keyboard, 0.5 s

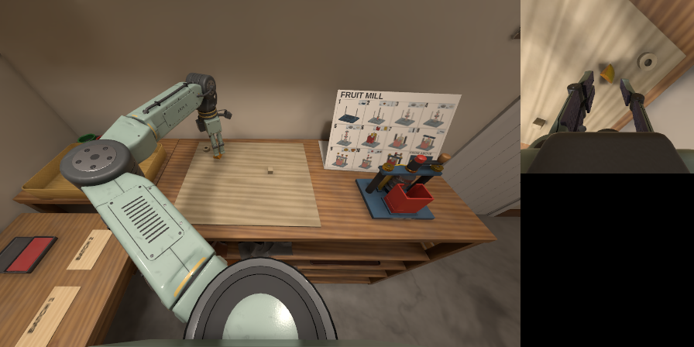R -183 470 562, 0 100 0, -52 0 85, 44. Base. Head 0 49. Camera 1335, 0 75 66, 100 0 0

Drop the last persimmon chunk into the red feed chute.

> f31 e4 x1
